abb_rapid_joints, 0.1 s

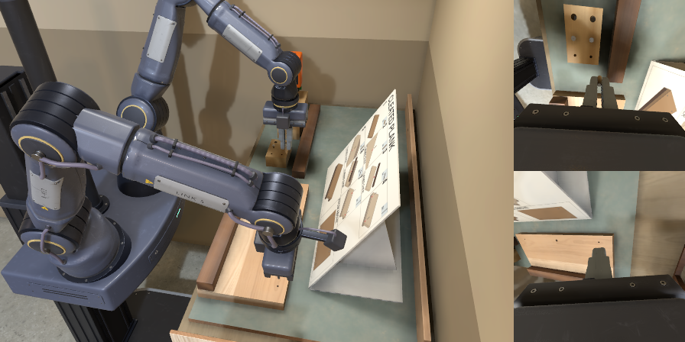R joints -6 29 -9 83 3 67 -3, 516 -192 166, 1 31 -95, 0 -95 -31, 0. L joints 3 20 -1 106 -25 55 101, 430 272 106, 0 1 -100, 100 0 0, 6. Torso joints 522. Base. Camera 617 -713 798, -21 76 -61, 97 23 -6
T_ROB_R: MoveAbsJ [-6.4,29.4,-9.4,83.4,2.9,67.1,-3.2], vmax, fine, tool0;
T_ROB_R: g_MoveTo 0.0;
T_ROB_L: MoveAbsJ [3.4,20.3,-0.6,105.9,-24.9,55.0,100.5], vmax, fine, tool0;
T_ROB_L: g_MoveTo 6.2;
Set_torso [522.5];
Set_base [0.0,0.0,0.0];

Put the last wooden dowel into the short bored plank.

T_ROB_R: g_MoveTo 1.2;
T_ROB_L: MoveAbsJ [-3.5,23.9,0.7,104.9,-25.1,55.3,109.1], vmax, fine, tool0;
T_ROB_L: g_MoveTo 0.0;
Set_base [0.0,-0.1,0.0];
